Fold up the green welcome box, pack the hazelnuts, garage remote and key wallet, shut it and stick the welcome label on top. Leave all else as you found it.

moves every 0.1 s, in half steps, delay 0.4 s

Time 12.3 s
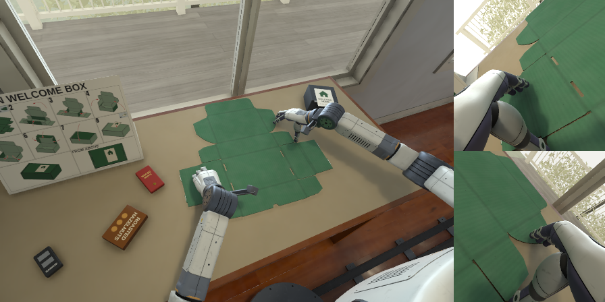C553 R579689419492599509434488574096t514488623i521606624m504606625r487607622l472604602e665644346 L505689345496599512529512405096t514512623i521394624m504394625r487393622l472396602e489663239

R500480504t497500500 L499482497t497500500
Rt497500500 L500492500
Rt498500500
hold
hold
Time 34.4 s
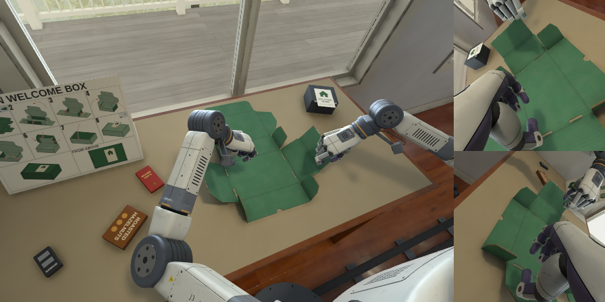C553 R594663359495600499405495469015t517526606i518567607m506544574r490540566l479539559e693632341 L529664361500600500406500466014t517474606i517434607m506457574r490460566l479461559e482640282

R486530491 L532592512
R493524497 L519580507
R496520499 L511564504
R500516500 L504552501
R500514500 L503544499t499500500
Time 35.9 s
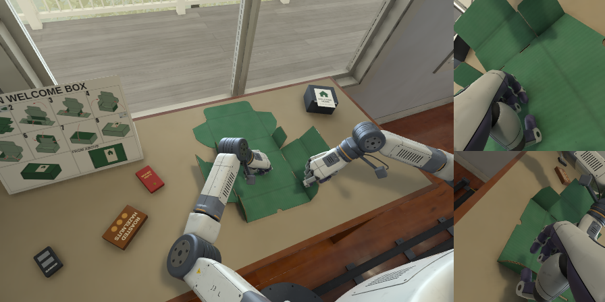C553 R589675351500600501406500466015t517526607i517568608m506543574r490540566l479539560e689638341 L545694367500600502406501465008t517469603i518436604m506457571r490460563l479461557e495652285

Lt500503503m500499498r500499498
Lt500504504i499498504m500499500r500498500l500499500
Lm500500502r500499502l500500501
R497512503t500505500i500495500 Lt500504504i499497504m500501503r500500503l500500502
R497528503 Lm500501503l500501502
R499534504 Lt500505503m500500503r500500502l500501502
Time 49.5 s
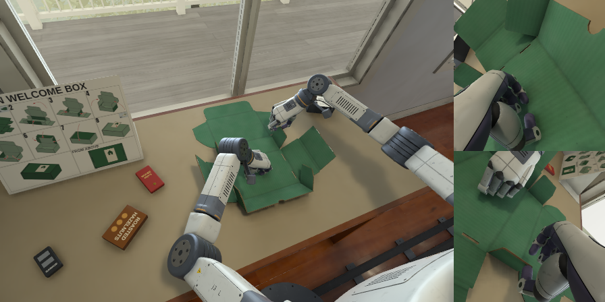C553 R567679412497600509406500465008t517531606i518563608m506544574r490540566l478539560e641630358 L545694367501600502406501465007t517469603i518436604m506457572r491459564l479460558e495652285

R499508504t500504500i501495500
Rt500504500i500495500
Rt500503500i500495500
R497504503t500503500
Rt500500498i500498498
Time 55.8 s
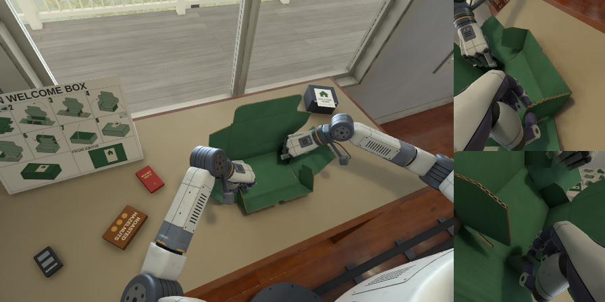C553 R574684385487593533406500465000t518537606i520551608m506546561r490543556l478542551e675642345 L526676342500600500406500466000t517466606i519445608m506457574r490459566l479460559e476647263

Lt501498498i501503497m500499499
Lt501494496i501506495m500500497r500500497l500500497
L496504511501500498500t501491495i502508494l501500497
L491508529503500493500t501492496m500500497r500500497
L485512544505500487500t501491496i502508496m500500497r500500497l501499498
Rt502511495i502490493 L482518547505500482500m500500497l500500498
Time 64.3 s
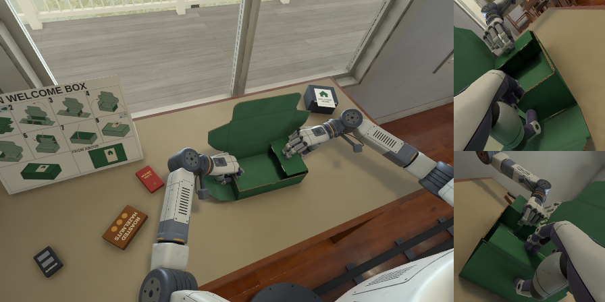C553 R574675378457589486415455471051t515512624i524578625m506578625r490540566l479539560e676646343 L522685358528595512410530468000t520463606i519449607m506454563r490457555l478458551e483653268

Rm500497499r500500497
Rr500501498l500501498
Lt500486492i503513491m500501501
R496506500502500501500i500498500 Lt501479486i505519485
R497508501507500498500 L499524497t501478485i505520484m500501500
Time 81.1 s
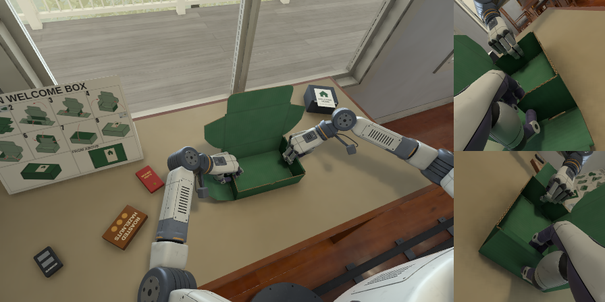C553 R577681378484599501407486467006t512535624i523556624m506556623r490544556l478542551e675639347 L521684358527596511410529467000t519463606i519449608m506455563r489457556l478458551e482652268

R504556501487502495500t504509498i500501501m500501501
R504560501488502493500 Lt503477484
R506564502488502493500t504510497r499499502
R499506508498500499500 L499506508498500499500
Rl500500501
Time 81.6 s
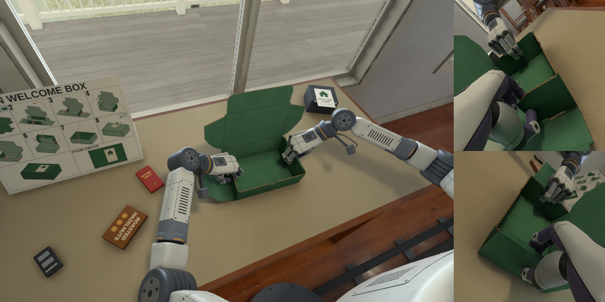C553 R576681378484599500407484468009t512533625i523557624m506557623r490544555l478541551e674640347 L521684357527596511410529467000t519463606i519449608m506455563r489457556l478458551e482652268

hold
Rt501508498i500499499m500498499r500500501
hold
hold
R499508497498500499500t501506499m500499500
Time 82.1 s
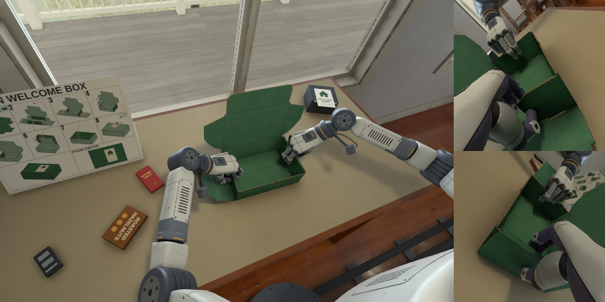C553 R576681379483599501407484468010t514534624i523559625m506559625r489543556l478541551e674640347 L521684358527596510410529467000t520463606i519449608m506455563r489457556l478458551e482652268

R499508497503500499500t500502499
R499510497508500497500t500499500i500501500m500501500
R500510496512500496500t500497500i500504501m500504500
R500510496515500495500t500497500
R501510496517500494500i500503500m500503500
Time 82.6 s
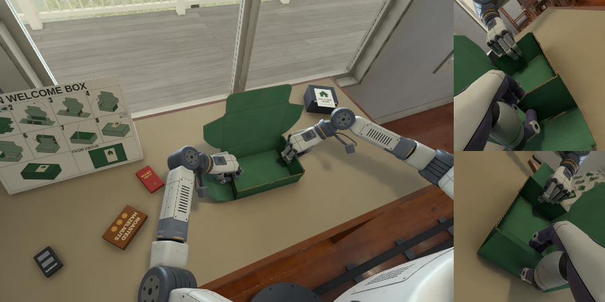C553 R576681379483599500407484468011t513533625i523559624m506559625r490543556l478541552e674640347 L521684358527596510410529467000t519463606i519449608m506455563r489457556l478458551e482652268

R501508498518500492500
R501506498518500492500
R500506500519502490500
R497504501520504488500
R497504501518506487500
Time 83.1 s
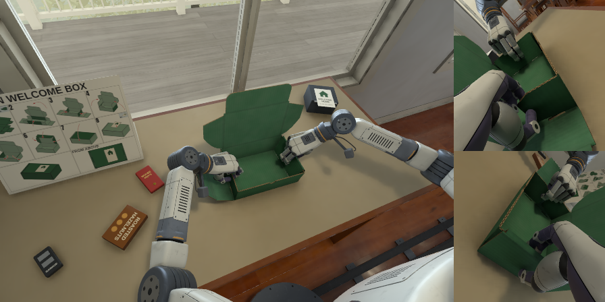C553 R575682378486598512406491466019t513529624i523563625m506563625r490543556l478541552e676639347 L521684358527596510410529467000t519463606i519449608m506455563r489457556l478458551e482652268

R497504503516504487500
R497502501512504490500
R497502501508502495500
Ri500499500 L500504500
hold
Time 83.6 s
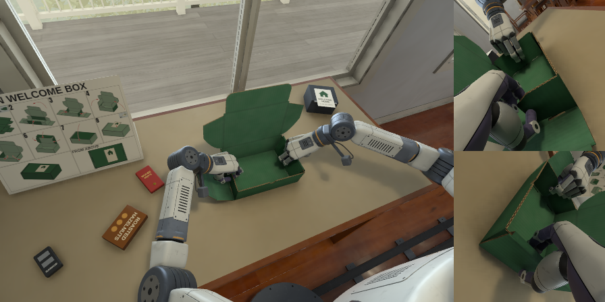C553 R575682379495596527405504469019t513529624i523564625m506563625r490543557l478541552e675638348 L521684358527596510410529467000t519463606i519449608m506455563r489457556l478458551e482652268

Ri499498500
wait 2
Rt502505500i501502500m500496500r500497510l501498508
hold
Rt501505500m500501500
R501504503501500498500t501508498i500497500m500497499r500500504
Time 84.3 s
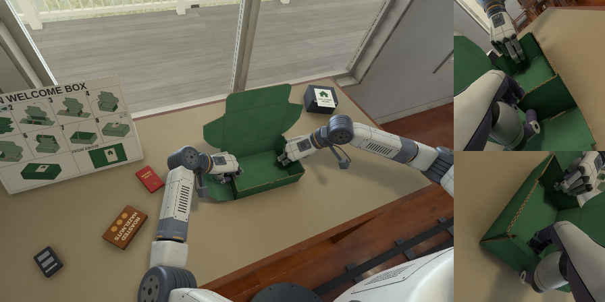C553 R575683379499595532405509470019t513529624i523563625m506563625r490543557l478541552e675638348 L521684358527596510410529467000t519463606i519449608m506455563r489457556l478458551e482652268

Rt502524491i499488497m499489495r500501500l501500498
Rt505537481i497481493m499481490r500501498
Rt505540478i497482493m499482490r500501497
Rt505540478m500487494r500501498l501500497
Ri499490496r500501498
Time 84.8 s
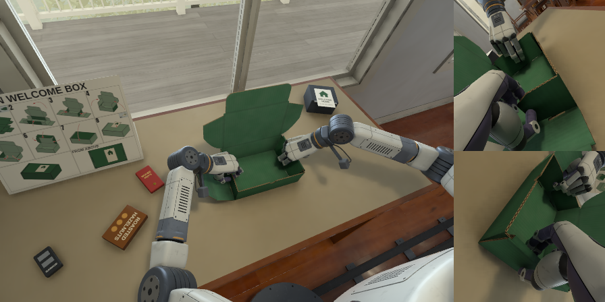C553 R575682379499594533405510470014t515533625i524562625m506561625r490540563l478539559e675638349 L521684358527596510410529467000t519463606i519449608m506455563r489457556l478458551e482652268

Rm499488495r500501498
R497506497t504537479m497487494r500501497l500500498
Rl500500498
hold
Rr500500498l500501498
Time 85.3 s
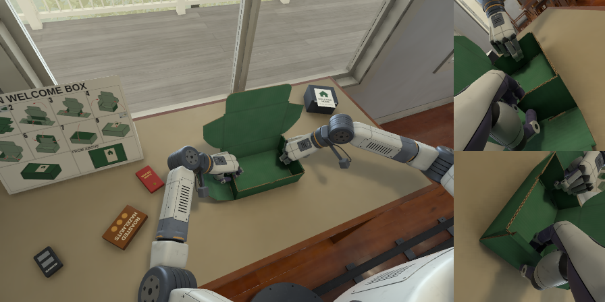C553 R575682380500594533405510470003t516537623i522555623m508555623r490543560l479539555e675638349 L521684358527596510410529467000t519463606i519449608m506455563r489457556l478458551e482652268

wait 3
Rt505537479l500501499
hold
hold
R496506500499500504500
R497506501498498506500
R498506499498496512500
R500506500495494518500
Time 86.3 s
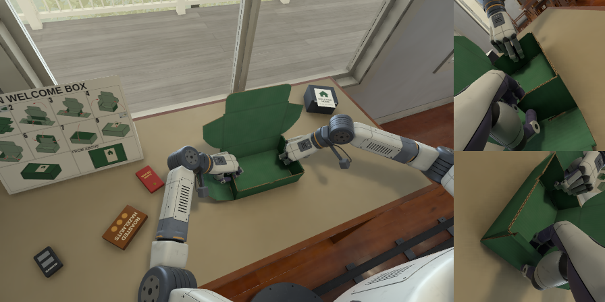C553 R575682379499595533405510470003t514537623i522555623m503556623r490543556l478541551e675638349 L521684358527596510410529467000t519463606i519449608m506455563r489457556l478458551e482652268

R500506500496494522500t504537479m502486493
R500506500494492521500
R498506499491492518500e515504489
R498506499486494514500
R496506499476498506500
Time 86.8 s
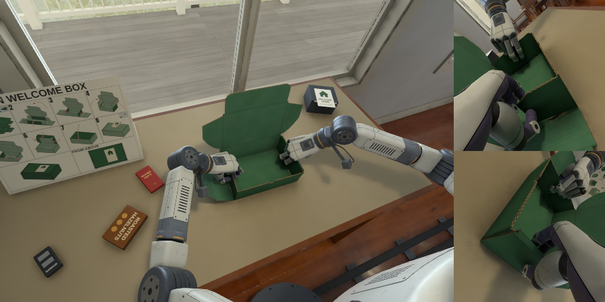C553 R575682379488594530406499467003t513538623i522556623m504556623r490544556l478541551e678639346 L521684358527596510410529467000t519463606i519449608m506455563r489457556l478458551e482652268

R496508499469498497500
R496508499463500490500 Lt504477484
R496510499461500489500
R497514501465500491500
R497516501473500492500t507539477i499492496m499489493
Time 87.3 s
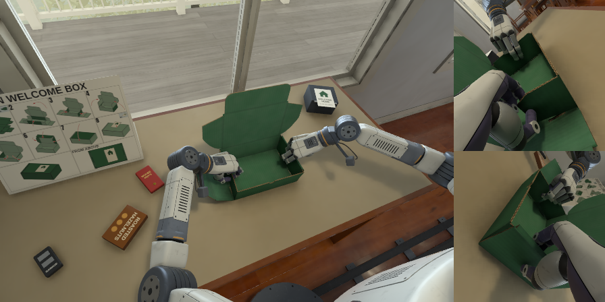C553 R575682379479596518408487464003t513537623i522555623m506555624r490544556l478541551e679639346 L521684358527596510410529467000t519463606i519449608m506455563r489457556l478458551e482652268

R499522502479500494500t508540477
R500524500482502495500i499492497
R499526502t511539478i498489495m499488492
R499528502486502497500
hold
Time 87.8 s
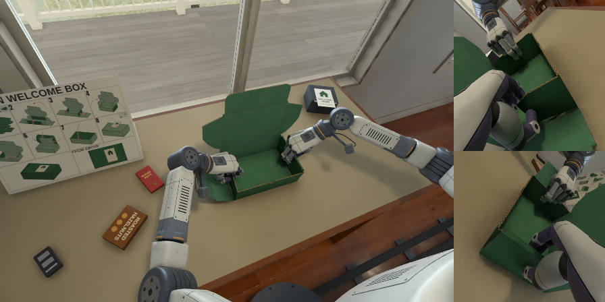C553 R575681378485599500407486466004t509535623i522554622m506554623r490544555l478541551e673638349 L521684358527596510410529467000t519463606i519449608m506455563r489457556l478458551e482652268

hold
Rt510537481i500491496m497490495
R500532500t509533485i500494497m498493496
R502536501t509529488i500496498m498494497
R502540501t508527489i499497499m500495497
R502546501t508525490i500498499m499496498
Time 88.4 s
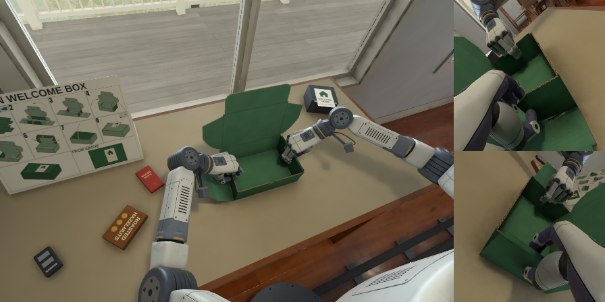C553 R575681378485599499407486466004t510534624i521553622m508553622r490544555l478541551e673639349 L521684358527596510410529467000t519463606i519449608m506455563r489457556l478458551e483652268

R502550501t508524491i500499499m500497498
R502554501t508523491
R502558501t507522492
R497506507498500499500i500499500m500498499 L497506507
hold
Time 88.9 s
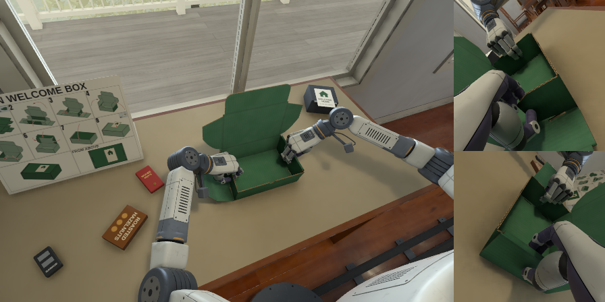C553 R575681378485599499407485466005t510534624i522554623m506553623r490544555l478541551e673639349 L521684357527596511410529467000t519463606i519449608m506455563r489457556l478458551e483652268

hold
R498506499t505521493i499495499m499493497
L500502500
Ri499495498r500499500 L500504500500500500500
Rt504519494i499496499m500494498
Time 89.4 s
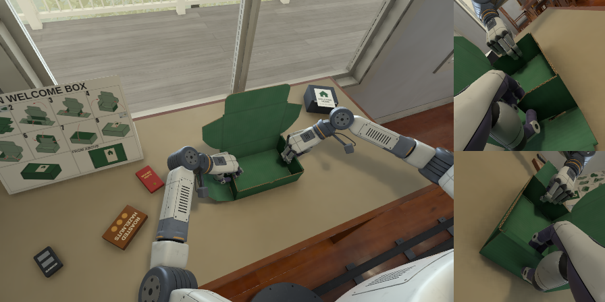C553 R575681379484599502407486465005t512535623i523555623m506555623r490544556l478541551e673639349 L521684358527596510410529467000t520463606i519449608m506455563r489457556l478458551e482652268

R499510497t504515495i500498499m500496498
R499512497t504513496i500499500m500497499
R499520497494500498500t504511497i500500499m500498499
R501526498493500497500t503510497
R501534498491498496500i500501500m500499499
R501542498491498496500t505510497i500502501m499500500
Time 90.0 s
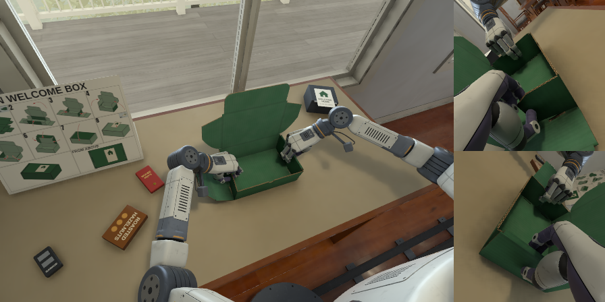C553 R575681379485599500407486466005t511535624i523555624m506555624r490544556l478541551e673639349 L521684358527596510410528467000t520463606i519449608m506455563r489457556l478458551e482652269

R503550499489498496500m500501500
R503556499t505511498
R504560500488500493500t504511498
R500504506498500499500
R500504506
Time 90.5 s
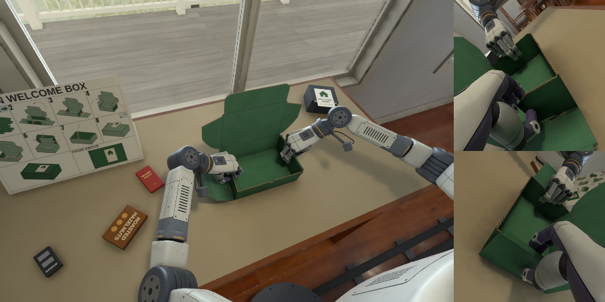C553 R574681379484599499408485465008t511533624i523556624m506555623r490544555l478541551e671639349 L521684358527596510410528467000t520463606i519449608m506455563r489457556l478458551e483652269

Rr500499502l501500501 L498504506
R498506499t502509497
Rt502510497
hold
Rt502507498
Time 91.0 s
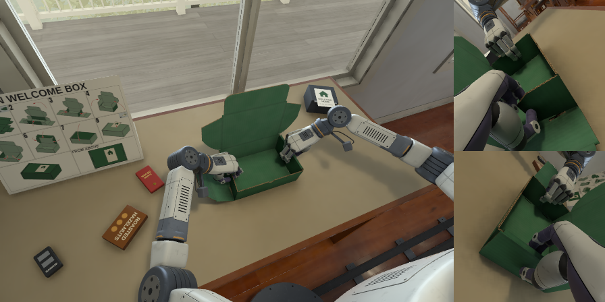C553 R574681380484599500408485464008t514533625i523557624m506556624r490543555l478541551e671639349 L521685358527596509410528467000t520463606i519449608m506455563r489457556l478458551e482652269

R498510499t501502499
R498514499497500497500t500499500i500501500m500501500
R498520499498500495500t500497500i500504500m500504500 L499502502500500500500
R500528500497500492500i500501500
R500536500495500492500r500500501
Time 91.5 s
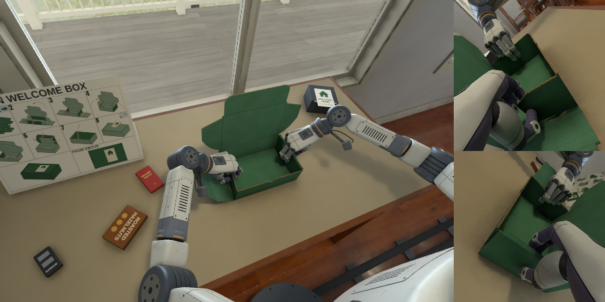C553 R574681380484599499408485464009t514533625i523557624m506556624r490543556l478541552e671639349 L521684358527596510410528467000t520463606i519449608m506455563r489457556l478458551e483652269

R503544499494498489500i500499500
R503552499494498487500
R504556500492498486500
R506558500
R508560501491500490500
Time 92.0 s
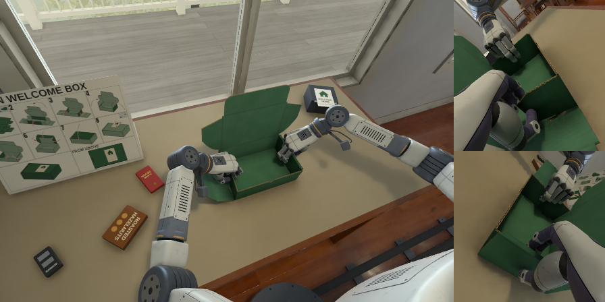C553 R573682380487599499408487464015t513529625i523558624m506560624r490543553l478541552e669639350 L521684358526596510410528467000t520463606i519449608m506455563r489457556l478458551e483652269

Rr500500506
Rt500505499
Rr499501508
Rt500506499
Rt500507498r499501509
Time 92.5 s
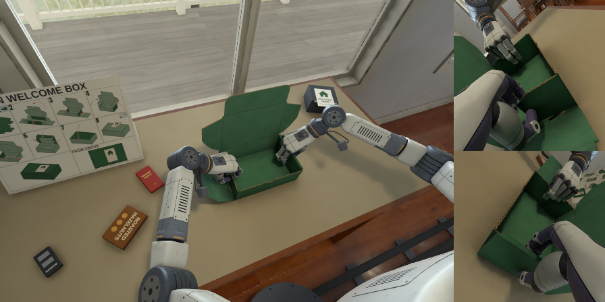C553 R572683380490600501407492463018t514526625i523558624m506560624r490542551l478541552e667639350 L521684358526596510410528467000t520463606i519449608m506455563r489457556l478458551e483652269

Rr499501509
Rt500508498r499501510
Rr499502510
Rt500508498
Rt500509498r500502510 Lt502488493i502511493
R511554500486500492500r500502510 L500504506t500500499i500501500
R511550500t500509498r500502511 Lt500502500i500498500
R511544500t500509498r499503511 L500504506t500504500i499496500
R508540501t500509499r499503511 Lt499509500i498486499m500500502r500501502l500500501
R506534500 Lt498512501i498484499m500503505r501504504l500500503
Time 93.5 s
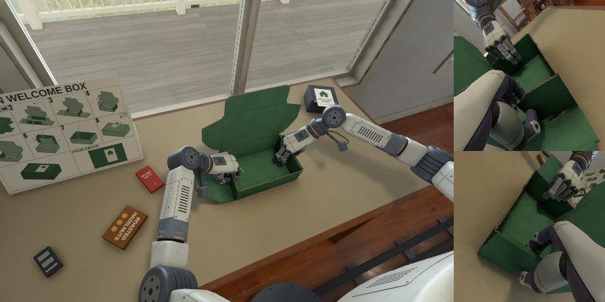C553 R572683380490600502407492463017t514528625i523558624m506560624r490542553l478541552e667639350 L521684358526596510410528467000t520463607i519449608m506455563r489457556l478458551e483652269

R504530500r499502509 L500506506t498507501i498488499m500500507r500501505l500501504
R502524501r499502509 L500506506t498502500i499495500m500503509r500501503l501502506
R500522500t501504499r500501507 Lm500499511r500500506
R500520500r500500506 Lm500500509
R500518500t502503499r500499505 L499496504m500498507r500500504l501501502
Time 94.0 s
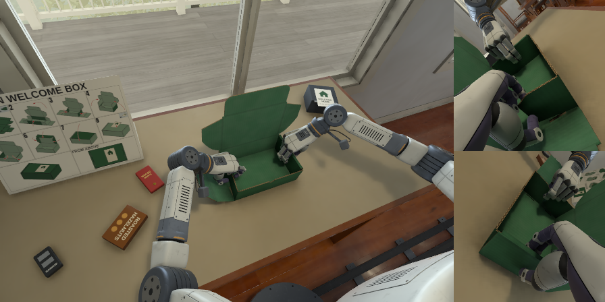C553 R574682380491600500407492464012t513532625i523558624m506560624r490544558l478541552e668638350 L521684358527596510410528467015t518475607i517433608m506457567r490460559l478459554e483652269

Rt502502499r500499504 L500480504m500499502r500500502
Rr500499503 L497462503498496506500m500500497
Rt501501499r501498503 L493448502496494511500m500500496
Rr501498502 L485438501496490511500m500501498
Rt501501499 L477432498497490507500m500500498
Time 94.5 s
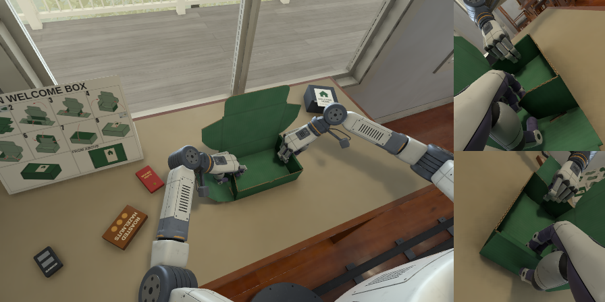C553 R574681380492600498407492464012t513532624i523558624m506560624r489545560l478541552e668638351 L521683358527596510410528467015t517474607i517432608m506456579r490460565l479461559e482651269

Rr500498502 L466428493499488502500
R503518499t501502500 L453428488502488494500
Rt501502500r500498502 L439434485507486488500
Rr500499501 L428448481508486484500
Rt501502500r500499501 L429466479508486486500
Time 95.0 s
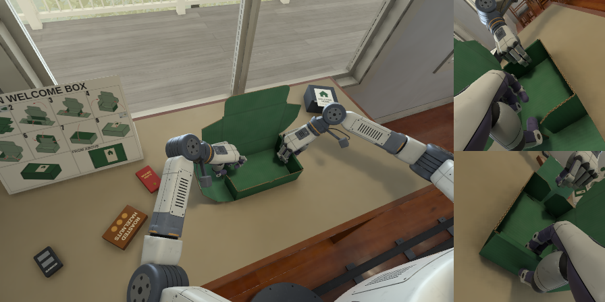C553 R573682380492600498407492463014t514530624i523558624m506560624r490544558l479541552e667638351 L517667357519598509411521460015t517474607i517432608m506456574r490460566l479461559e477645268

Rr500499502 L441482482504490489500
Rr500499502 L463492490502494494500
Rr500499501 L484498498
hold
hold
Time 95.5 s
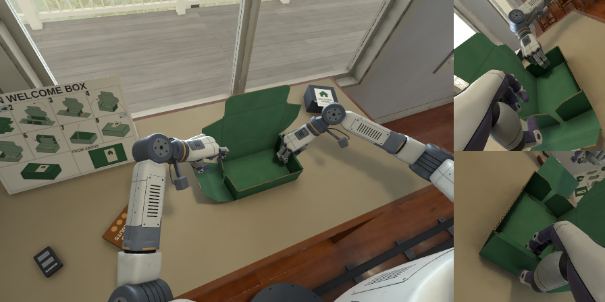C553 R573682380493600497407492463015t514529625i523558624m506560624r490543557l479541552e667638351 L502655352528594518419533452015t517474607i517432608m506456574r490460566l479461559e471642258

Rr500499501
Rr500499501
Rr500499500
L502502501
Rt500503500
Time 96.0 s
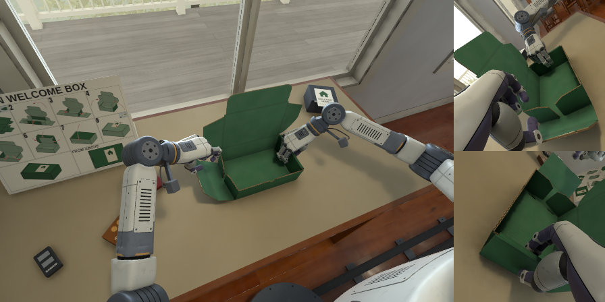C553 R573682380493600497407493463015t514529625i523558624m506560624r490543557l478541552e667638351 L500654352529594518420534451015t517474607i517432608m506456574r490460566l479461559e471642257

Rr500499501
hold
Rr500499502
R503514499
hold
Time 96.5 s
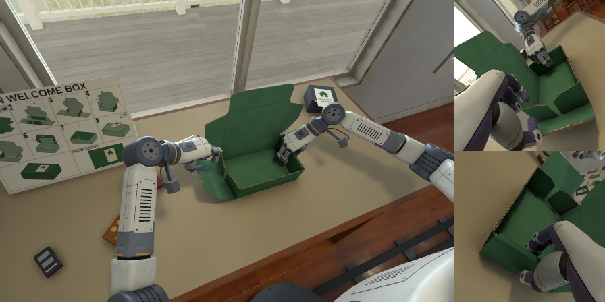C553 R573682380493600497407493464015t514529625i523558624m506560624r490543555l478541552e667638351 L500654351529594518420534451015t517474607i517432608m506456574r490460566l479461559e470642257

Lt501502504i500497506m499500504
Rt499504499 Lt501512513i500485515m499495523
Lt500526517i504471516m498472544
Rr500499503 Lt498533512i504471510m499446545
Lt499526504i505479502m500445528
Lt498514500i504491499m503461508
Rt499504498 Lt499506499i503496499m502483500
hold
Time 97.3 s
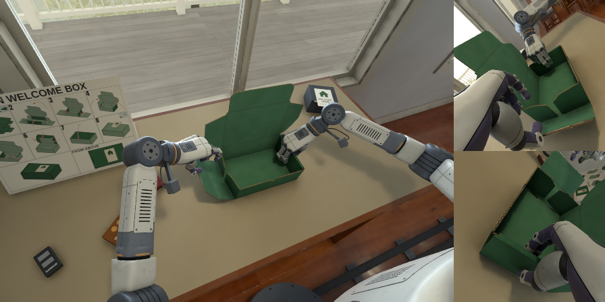C553 R573682380493600497407493463015t514529625i523558624m506560624r490543555l478541552e667638351 L500654351529594518420534451049t518491622i518410625m504444608r490460566l479461559e471642257

L499502502501500498500t499491501i501506501m501506500
L492504499501498496500t500484501i500516501m500512500
Rt500505499 L483506494502498494500t500485501i500515501m500512500
L466510487506498490500t500488500i500512500m500512500
L452514479510498485500t500488500i500512500m500512500
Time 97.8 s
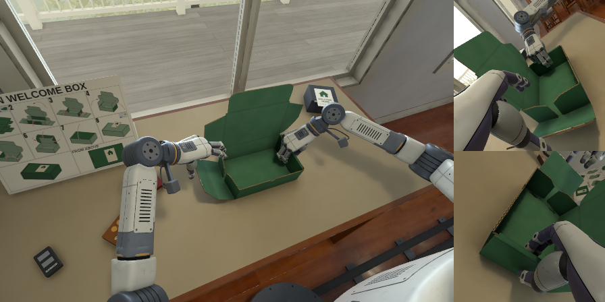C553 R573682380493600497407493463015t513529624i523558624m506560624r490543555l478541552e667638351 L500654351529594518420534451096t515511623i523395624m506394625r490460566l479461559e471642257

L441518475512498481500t500493500i500511500m500512500e497508463
L441518475512498481500t500494500i500505500m500511500
Rt500505500 L446522479512498481500t500496500i500504500m500505500
L455528483512498481500i500502500m500504500
L472540489512498481500t500499500
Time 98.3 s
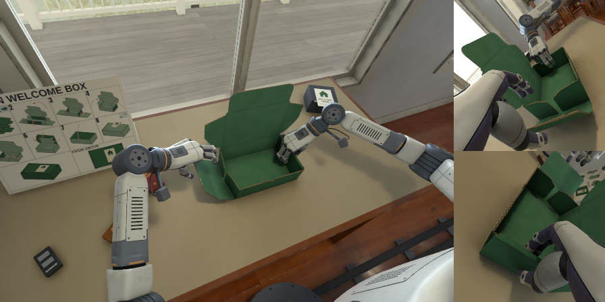C553 R573682380493600497407493463015t513529624i523558624m506560624r490543555l478541552e667638351 L493656348536590524424544452060t515490624i524417626m506413625r490460566l479461559e470644251

L485548494512500481500t500490498i500506499m500507498r500500498l500499499
Rt500505499 L499556502511500483500t500496500i500503500m500502500r499500500l500499500
L508558507510500485500t499500500i500499500m500499500r500500501l500500501
L521548512507500488500t500504501
L531536514505502491500
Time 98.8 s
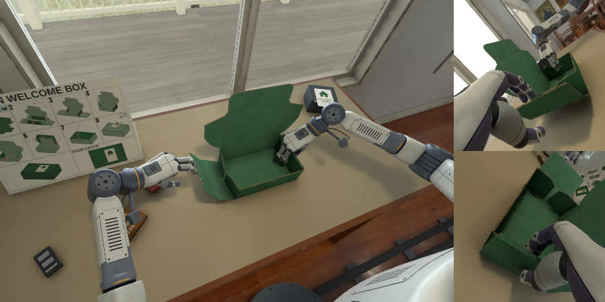C553 R573682380493600497407493463015t513529625i523558624m506560624r490543556l478541552e667638351 L483662343550580534433560456048t515485624i523422625m506422625r490460566l479461559e473649247

L542516520502504494500
Rt500505498 L549500523501506498500t500501500
L550484526500506500500e505502515
Rr500500503 L551474524500508500500e501498515
L552472526500510500500
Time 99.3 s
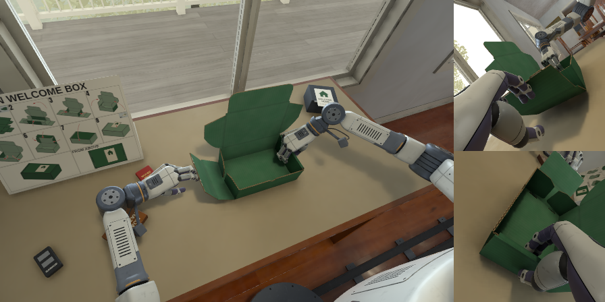C553 R573682380493600497407493463015t513529625i523558624m506560624r490543556l478541552e667638351 L487673345559571539440571462046t515483625i524423625m506422625r490460566l479461560e479656250

L556478528500510500500
Rr500499503 L558486529500510500500
L558494529497512501500
L559502529499514504500
L557508530497514507500
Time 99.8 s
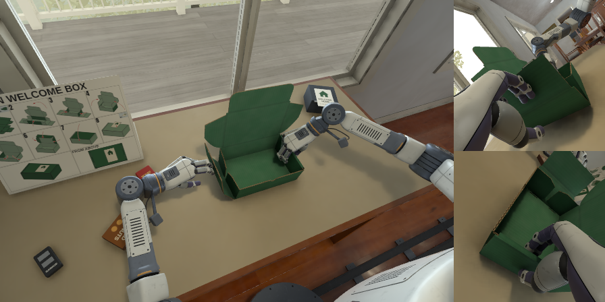C553 R574682380493600497407493464015t513530624i523558624m506560624r490543556l478541552e667638351 L500668351562570535438571466047t515484624i524422625m506423625r490460566l479461560e481656255

L552514526495512513500
Rt501505499 L547518522492508516500
L538524519492504521500i501497500
L531530514491500524500
Rr500498502 L523530513489500528500i500499500
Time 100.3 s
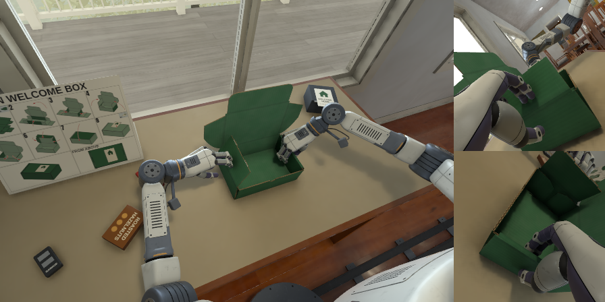C553 R573682380493600497407493463015t513529624i523558624m506560624r490543556l478541552e667638351 L514668357563573527433568472046t515484624i523424625m506422625r490460566l479461560e485656264

L518530509487500529500i500501500m500499501
L518526509486500531500m500499501e488478515
Rt500506499 L516524508488500532500t501495499m500501500r500500499l500500499
L512516507491500522500t501489499i499503500m500503499r500500498l500500498
Rr500498501 Lr500500497l501500497
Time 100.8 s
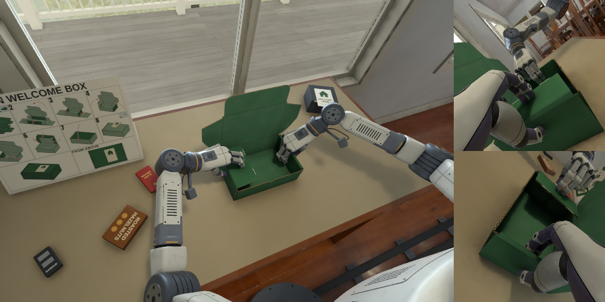C553 R573682380493600498407493463015t514529624i523558624m506560624r490543556l478541552e666638351 L521673360548586519420552469050t515486624i524421625m506422625r490460566l479461560e484654268

Rt500507499 Lr500500497
Li500501500m500502500l501499498
Lr500499498
L503506503500500500500
Rt501508499 L503506503502500501500r500499500
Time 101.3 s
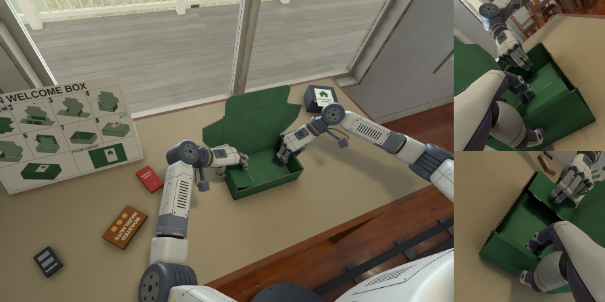C553 R573682380493600497407493463016t513528625i523558624m506560624r490543556l478541552e667638351 L522677361531594513412534466049t514487624i523423625m506423625r490460564l479461558e483651270

Rr500499501 L502508501505498504500
L500510500509498510500
Rt501508498 L498512499512498513500t501492500i500502500
Rt501509498 L498514499511498515500m500502500
L496514499511498515500
